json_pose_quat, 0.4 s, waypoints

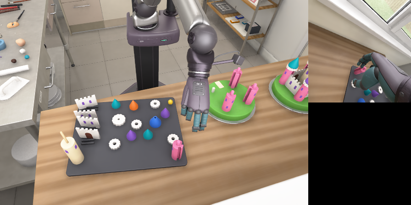R 759 113 151, 0 0 -100, 98 -21 0, 46, tips 15 17 124, 24 77 125, 6 77 125, -10 40 66, -21 39 59. Camera 1131 -51 678, -65 5 -76, 9 100 -1
{"arm": {"position": [0.759, 0.113, 0.151], "rotation": [0.000, 0.779, 0.628, -0.001], "gripper": 0.046, "thumb": [0.015, 0.017, 0.124], "index": [0.024, 0.077, 0.125], "middle": [0.006, 0.077, 0.125], "ring": [-0.010, 0.040, 0.066], "little": [-0.021, 0.039, 0.059]}}

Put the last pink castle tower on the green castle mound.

{"arm": {"position": [0.805, 0.052, 0.136], "rotation": [0.000, 0.891, 0.453, -0.001], "index": [0.024, 0.078, 0.125], "middle": [0.006, 0.078, 0.125]}}
